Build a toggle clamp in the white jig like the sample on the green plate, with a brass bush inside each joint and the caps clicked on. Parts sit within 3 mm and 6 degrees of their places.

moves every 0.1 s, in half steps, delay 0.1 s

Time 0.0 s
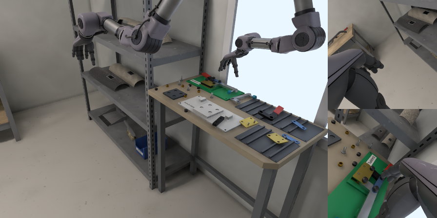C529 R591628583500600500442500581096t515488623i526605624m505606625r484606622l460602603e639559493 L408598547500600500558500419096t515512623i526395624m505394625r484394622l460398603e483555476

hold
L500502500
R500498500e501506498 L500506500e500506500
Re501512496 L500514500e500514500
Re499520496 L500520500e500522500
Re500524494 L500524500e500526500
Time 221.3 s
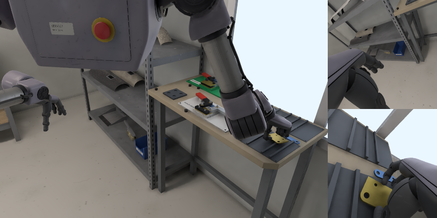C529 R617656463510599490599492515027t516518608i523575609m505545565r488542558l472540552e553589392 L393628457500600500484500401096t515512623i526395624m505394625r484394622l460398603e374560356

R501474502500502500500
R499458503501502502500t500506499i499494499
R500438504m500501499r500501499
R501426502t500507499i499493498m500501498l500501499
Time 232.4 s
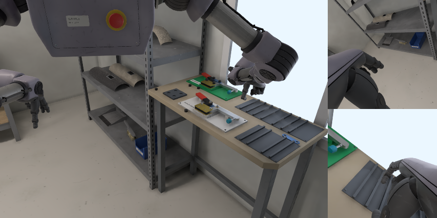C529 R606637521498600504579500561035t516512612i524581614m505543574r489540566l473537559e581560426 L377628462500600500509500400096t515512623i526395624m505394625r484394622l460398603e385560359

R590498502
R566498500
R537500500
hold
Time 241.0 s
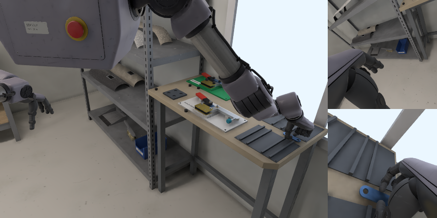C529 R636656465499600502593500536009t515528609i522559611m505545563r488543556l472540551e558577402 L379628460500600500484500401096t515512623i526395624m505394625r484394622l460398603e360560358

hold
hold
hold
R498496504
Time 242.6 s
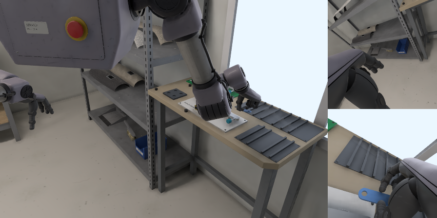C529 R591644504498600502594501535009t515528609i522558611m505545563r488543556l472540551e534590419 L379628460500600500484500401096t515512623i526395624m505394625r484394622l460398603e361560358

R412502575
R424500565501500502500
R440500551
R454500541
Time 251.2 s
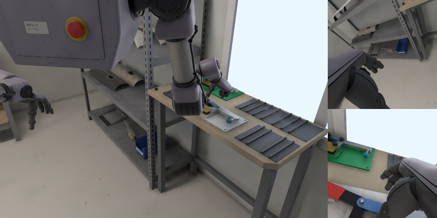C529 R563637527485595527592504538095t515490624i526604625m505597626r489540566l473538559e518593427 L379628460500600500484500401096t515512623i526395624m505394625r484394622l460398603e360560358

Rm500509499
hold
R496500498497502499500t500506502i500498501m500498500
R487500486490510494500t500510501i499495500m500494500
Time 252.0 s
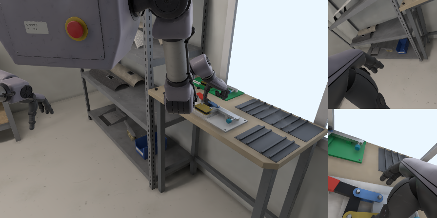C529 R558637521496599511598502520073t515505625i525592626m505593625r489540566l473538559e509592432 L379628460500600500484500401096t515512623i526395624m505394625r484394622l460398603e361560358

R477500476475522493500t500511500i499490500m500489500
R486500487486512496500t500511500i499490500m500489500
Rt500510500i499489500m500490500
Rt500503500i499494500m500490500
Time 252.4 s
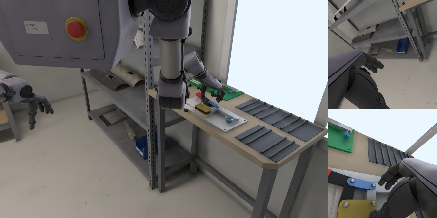C529 R555637517500600501600500509049t515516625i523580626m505581625r489540566l473538559e505591436 L379628460500600500484500401096t515512623i526395624m505394625r484394622l460398603e361560358

Rt500502500i500495500m500495500
Rt500500499i500498500m500499500
Rt500506499i500496499m500498499r500500499 B502500505
Rt500501500i500498500m500498500r500500501 B506499516
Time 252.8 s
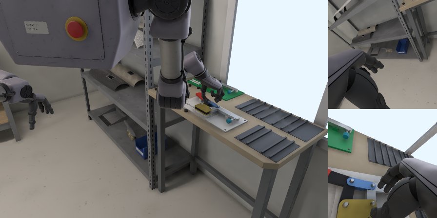C529 R555637517500600500600500510038t515521624i523573625m505574625r489540566l473538559e505591437 L379628459500600500484500401096t515512623i526395624m505394625r484394622l460398603e361560358

Rt500502500i500498500m500498500r500500501 B512497531
Rt500499500i500501500m500500501 B517496545
Ri500501500 B522495557
B525495565
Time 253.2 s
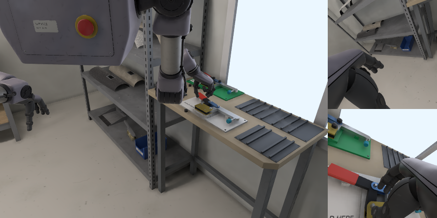C529 R545637533500600500598500520036t515522624i523572625m505572626r489540567l473538559e504591445 L376628458500600500494500400096t515512623i526395624m505394625r484394622l460398603e366560356

B528495572
Ri500499500m500499499 B529495576
B528495574
B527495571
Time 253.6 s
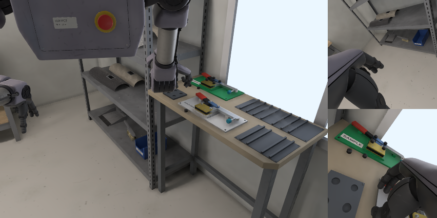C529 R519637563500600500592500540036t515521624i523572625m505572625r489540567l473538559e498591467 L369628453500600500515500401096t515512623i526395624m505394625r484394622l460398603e381560352

B524496564
R500500500500500500500 B520496553
B515497540
B510498527
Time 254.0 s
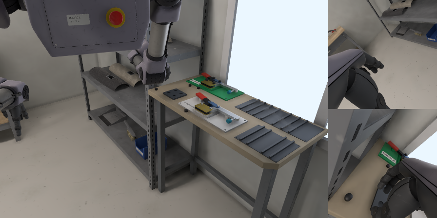C529 R491637584500600500583500556035t515521624i523572625m505572625r489540567l473538559e486591489 L364628448500600500533500406096t515512623i526395624m505394625r484394622l460398603e397560350

B505499512
hold
hold
hold
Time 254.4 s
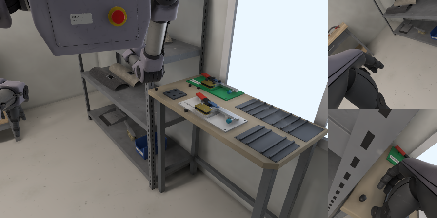C529 R487637586500600500581500558035t515521624i523572625m505572625r489540567l473538559e485591491 L364628447500600500535500406096t515512623i526395624m505394625r484394622l460398603e399560350

R500500500
hold
hold
R506520502
R512542506
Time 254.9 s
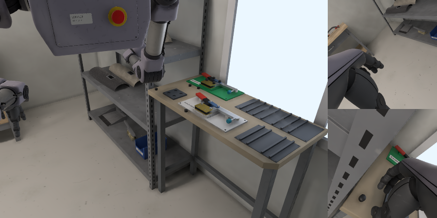C529 R488638586500600500581500558035t515521624i523572625m505572625r489540567l473538559e485591491 L364628447500600500535500406096t515512623i526395624m505394625r484394622l460398603e399560350

R514556510
R510560514
R500554516
R494546518
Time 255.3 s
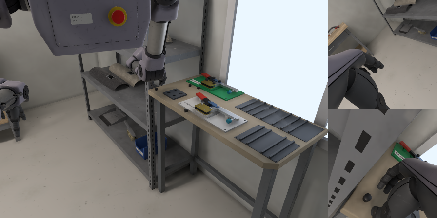C529 R490650588500600499581500558035t515521624i523572625m505572625r489540567l473538559e486590494 L364628447500600500535500406096t515512623i526395624m505394625r484394622l460398603e399560350

R490530516
R492520512
R494512506
hold
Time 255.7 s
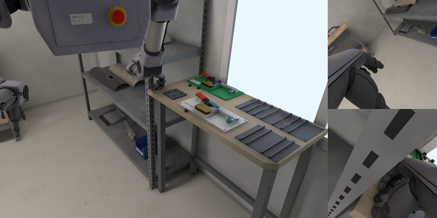C529 R488655591500600500581500558035t515521624i523571625m505572625r489540567l473538559e484588498 L364628447500600500535500406096t515512623i526395624m505394625r484394622l460398603e399560351

Ri500501500
hold
Rt500501500i500499500m500499500
Rt500504500i500496500m500496500
hold
Rt501504500i500496500m500496500
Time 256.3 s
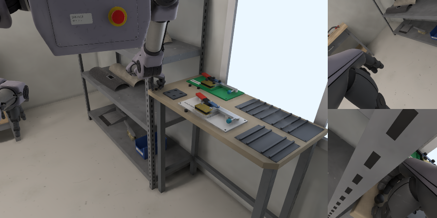C529 R488655591500600500581500558030t514523624i522569625m505568625r489540567l473538559e484588498 L364628447500600500535500406096t515512623i526395624m505394625r484394622l460398603e399560351

Rt501504500i500496500m500496500
Ri500496500m500496500
Rt500504500i500496500m500496500
Rt500504500i500496500m500496500
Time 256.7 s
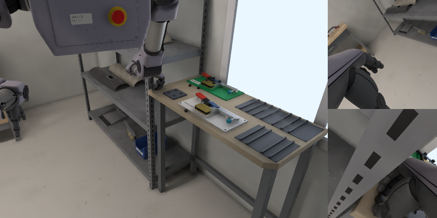C529 R488655591500600500581500558024t515526624i522565625m505564625r489540567l473538559e484588498 L364628447500600500535500406096t515512623i526395624m505394625r484394622l460398603e399560351

Rt500505500i500496500m500496500
Rt500505500i500496500m500496500
Rt500506500i500495500m500496500
Rt501506500i500495500m500496500
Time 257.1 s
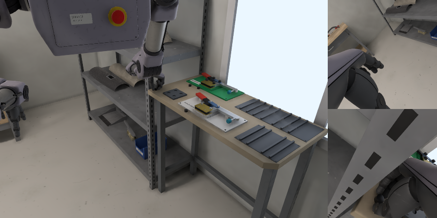C529 R488655591499600500581500558015t514529625i522559625m505558625r489540567l473538559e484588498 L364628447500600500535500406096t515512623i526395624m505394625r484394622l460398603e399560351

Rt501507500i500495500m500495500
Rt501504499i500499500m500499500
Rt501511496i500496498m500497498r500500498
Rt502519494i499493497m500494497r500500497l500500497
R502500496t502523492i499490496m500492495r500500497
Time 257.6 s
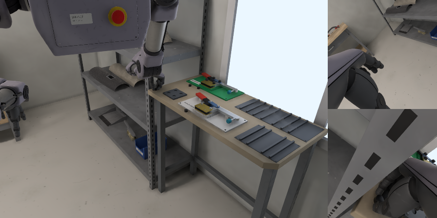C529 R488655591499600500581500558012t514530625i521557626m505557625r489540566l473538559e484588498 L364628447500600500535500406096t515512623i526395624m505394625r484394622l460398603e399560351

R510482486m500491496r500500497
R516462476i499489496m500491495r500500497l500500498
R520456472t503520493r500500497l500500498
R518458470500500498500r500500497l500500498
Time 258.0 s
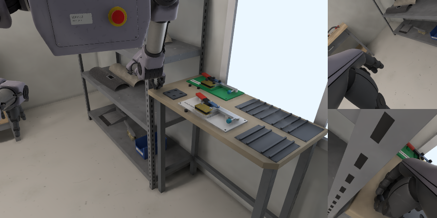C529 R490650588500600500581500558010t514533624i521557625m505557625r489540561l473538555e487591493 L364628447500600500535500406096t515512623i526395624m505394625r484394622l460398603e398560350

R522454460502500496500
R528452444504500494500r500501497l500501498
R540454422504500492500
R548464408504500492500
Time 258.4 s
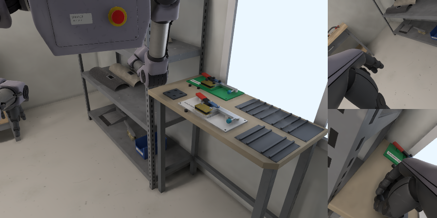C529 R496640578503600503581496558010t514532624i521557625m505557625r488541558l473538553e492595480 L364628447500600500535500406096t515512623i526395624m505394625r484394622l460398603e398560350

R552476398504500492500m500491496r500501499l500501498
R554488394506500490500
R552496398506500490500
R550500404504500492500r500501499l500501500
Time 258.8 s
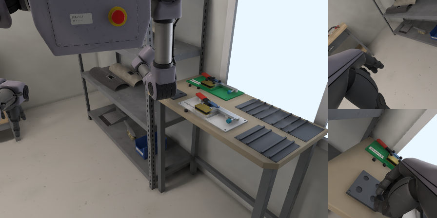C529 R505635560508599506581490558010t514533624i521557625m505557625r488542557l472539551e499597462 L364628447500600500535500406096t515512623i526395624m505394625r484394622l460398603e398560350

R542502420
R532500442502500496500
R518500468
R506502488
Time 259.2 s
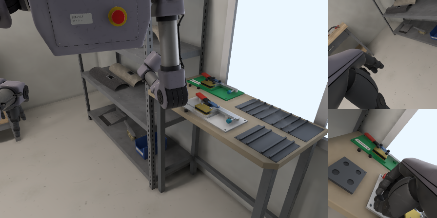C529 R515635542513599509580485558010t514533624i521557625m505557625r488543556l472540551e508595443 L364628447500600500535500406096t515512623i526395624m505394625r484394622l460398603e398560350

hold
hold
B499499500
B496493500
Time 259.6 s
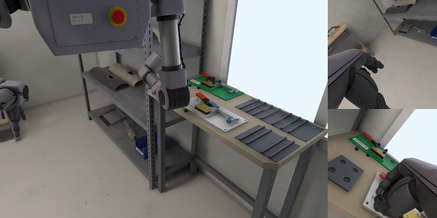C529 R515635542513599509580485558010t514533624i521557625m505557625r488543556l472540551e508595443 L364628447500600500535500406096t515512623i526395624m505394625r484394622l460398603e399560350

B489481500
B481468499
B475458499
B471452499
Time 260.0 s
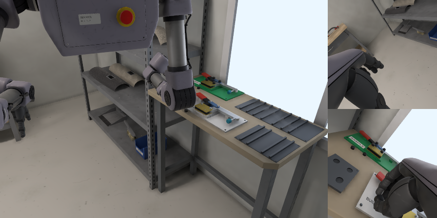C529 R523635540513599509580485558010t514533624i521557625m505557625r488543556l472540551e516595442 L371628446500600500535500406096t515512623i526395624m505394625r484394622l460398603e406560349

B470449500
B471451500
B476458500
R496500500 B481468499
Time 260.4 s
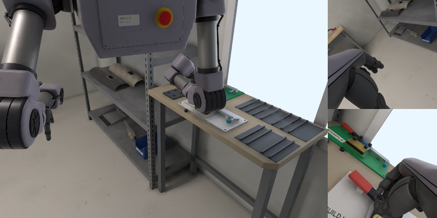C529 R550635535513599509580485558010t514533624i521557625m505557625r488543556l472540551e544595436 L398628441500600500535500406096t515512623i526395624m505394625r484394622l460398603e435560344

B489481499
hold
hold
hold
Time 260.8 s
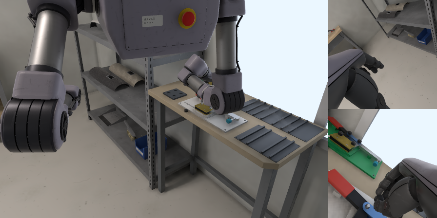C529 R559635534513599509580485558010t514533624i521557625m505557625r488543556l472540551e550595435 L407628440500600500535500406096t515512623i526395624m505394625r484394622l460398603e441560343

hold
hold
hold
R500514500
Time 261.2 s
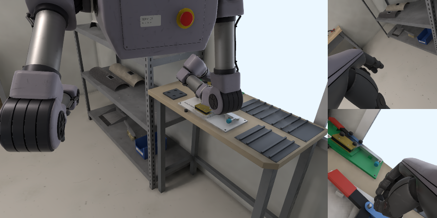C529 R557635534513599509580485557010t514533624i521557625m505557625r488543556l472540551e550595435 L406628440500600500535500406096t515512623i526395624m505394625r484394622l460398603e440560343

R502528498
R502530498t502519494i499488495m500490495
R500520498
R500510498
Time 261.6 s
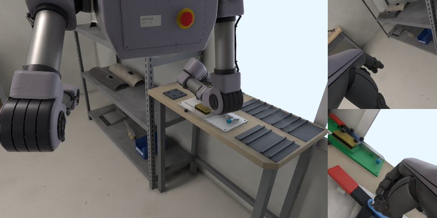C529 R558640534513599509580485557010t514532624i521557625m505557625r488543556l472540551e550595435 L406628440500600500535500406096t515512623i526395624m505394625r484394622l460398603e440560343

hold
hold
R500500502
R500502502500500498500
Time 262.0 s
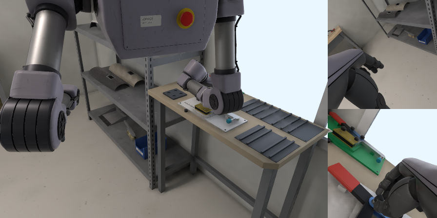C529 R558641533513599509580485557010t514532624i521556625m505556625r488543556l472540551e550595435 L406628440500600500535500406096t515512623i526395624m505394625r484394622l460398603e440560343

R500506502502500494500
R498510500502500492500
R496512500502500492500
R498512500502500494500
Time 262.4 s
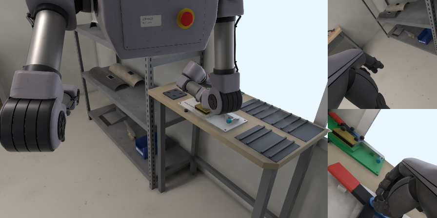C529 R558643534517598510580481557010t514532624i521556625m505556625r488543556l472540551e548595435 L406628440500600500535500406096t515512623i526395624m505394625r484394622l460398603e440560343

R500510500502500496500
R504506502
R506502504
R506500504498500504500
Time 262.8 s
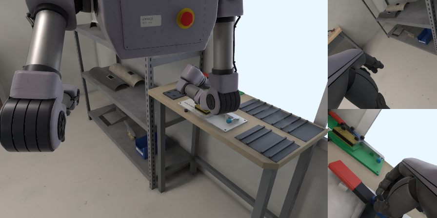C529 R558644534519598511579478557010t514532624i521556625m505556625r488543556l472540551e548595435 L406628440500600500535500406096t515512623i526395624m505394625r484394622l460398603e440560343

R506500504494500510500t503521493i499490496
R504502504490500514500
R504504502488500516500
R504504502488500514500
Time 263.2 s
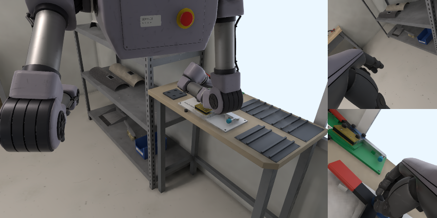C529 R559645534513599507580485558010t514532624i521556625m505556625r488543556l472540551e551595437 L406628440500600500535500406096t515512623i526395624m505394625r484394622l460398603e440560343

R504502502492500510500
R500502500496500506500
hold
hold
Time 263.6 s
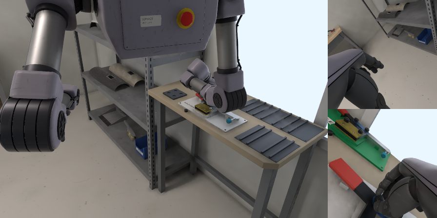C529 R559645535505600501581495558010t514532624i521556625m505556625r488543556l472540551e554595439 L406628440500600500535500406096t515512623i526395624m505394625r484394622l460398603e440560343

R500500500t503517495i499492497m500492496
R500498500500500502500t501506499i500497499m500497499
R500496500498500506500t500499500i500501500m500501500
R500494498498500508500
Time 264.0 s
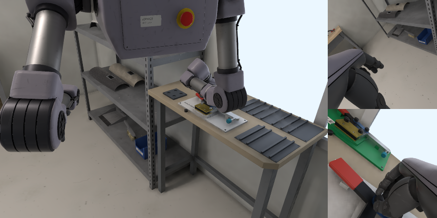C529 R559645534504600501581496558011t514531625i521557625m505557625r488543556l472540551e555595439 L406628440500600500535500406096t515512623i526395624m505394625r484394622l460398603e440560343

R498492498m500501500
R500492498500500502500t500499500i500501500
R500496500t500498500i500502500m500503500
Rt500495500i501507500m500508500r500499502l500499502
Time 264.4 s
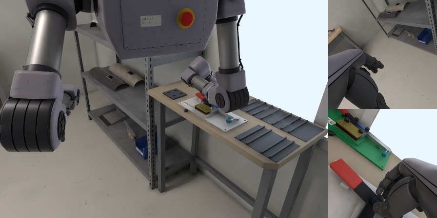C529 R558643534501600500581499558014t514529625i521559625m505558625r488543556l472540551e556595439 L406628440500600500535500406096t515512623i526395624m505394625r484394622l460398603e440560343

Rt501497500m500507500r500498506l501498505
Rt501500499m500504500r500497507l501498506
Rr500499506
Rt500502500r500500504l500499503
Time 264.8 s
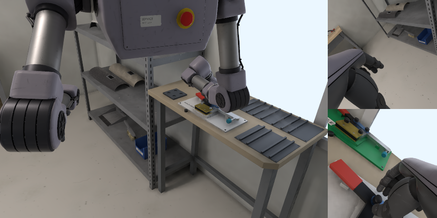C529 R559643534501600500581499558024t515527624i522565625m505565625r489540562l473538557e556595439 L406628440500600500535500406096t515512623i526395624m505394625r484394622l460398603e440560343

Rt500505500i500497500m500497500r500500503l500500502
Ri500496500m500495500l500500502
Rt500505500i500496500
Rt500504500i500496500m500495500
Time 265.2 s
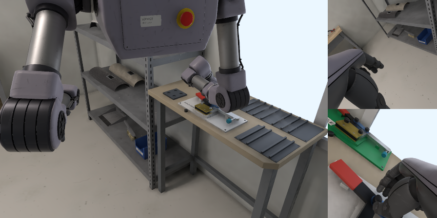C529 R559643534501600500581499558017t515531624i522563625m505563625r489540566l473538559e556595439 L406628440500600500535500406096t515512623i526395624m505394625r484394622l460398603e440560343

Rt500504500i500496500m500495500
Rt500504500i500496500m500495500
Rt500504500i500495500m500495500
Rt500499500i500495500m500500499
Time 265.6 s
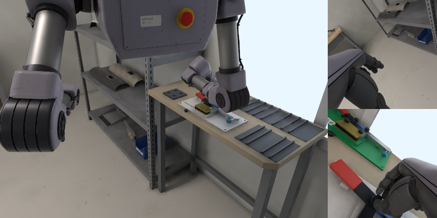C529 R559643534501600500581499558007t515535624i521558625m505557626r489540566l473538560e556595439 L406628440500600500535500406096t515512623i526395624m505394625r484394622l460398603e440560343

Ri500495500m500501499
Rt500502499i500499500m500498499
Rt501510498i500497499m500495499r500500499l500500499
Ri500498498r500500498l500500498
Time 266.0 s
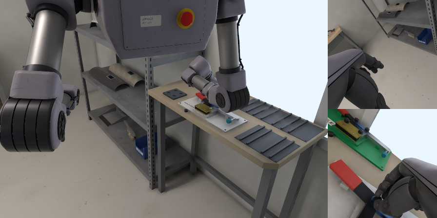C529 R559643534501600500581499558006t515535624i521554626m505557625r489540566l473538560e556595439 L406628440500600500535500406096t515512623i526395624m505394625r484394622l460398603e440560343

Rt501507498i500497498m500495498r500500497l500500497
R500508500t501506498i500498499
R500512500t501507498i500497499m500494498r500501498
R500514498t501508497m500494497l500501499
